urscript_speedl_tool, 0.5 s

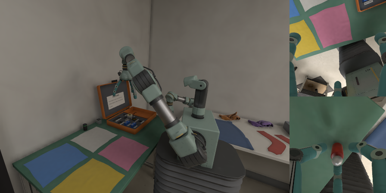R 254 581 1202, 0 100 0, 87 0 -49, 48, tips 0 -32 147, 28 16 147, -28 16 146. L -102 226 814, 0 100 0, 32 0 95, 142, tips 0 82 147, 71 -41 147, -71 -41 147. Base. Camera 622, 1 28 96, 100 -4 0

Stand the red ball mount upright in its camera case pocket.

speedl(in_tool([0.000, 0.000, 0.000, 0.00, 0.00, 0.00]), a=5) # right
rq_move(204) # right
set_thumb([0.000, 0.013, 0.000]) # right
set_index([-0.011, -0.008, 0.000]) # right
set_middle([0.009, -0.005, 0.000]) # right
speedl(in_tool([0.000, 0.000, 0.000, 0.00, 0.00, 0.00]), a=5) # left
rq_move(0) # left
set_thumb([0.000, 0.000, 0.000]) # left
set_index([0.000, 0.000, 0.000]) # left
set_middle([0.000, 0.000, 0.000]) # left
set_base([0.000, 0.000, 0.000])
